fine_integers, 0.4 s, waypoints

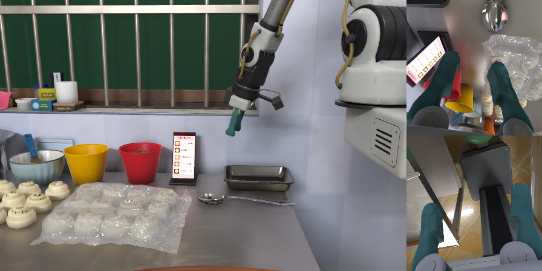R 402 21 319, 0 0 -100, 0 -100 0, 72. L 349 409 210, 20 26 -95, -93 34 -11, 30. Camera -552 437 388, 97 6 -22, 6 -100 0
40188,2067,31860,31404,-3,-33,7200,34900,40869,21004,-16382,22954,1342,3012

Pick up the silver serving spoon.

40182,2045,31855,31417,-2,-19,7200,34958,39242,17693,-21997,13724,-567,3012
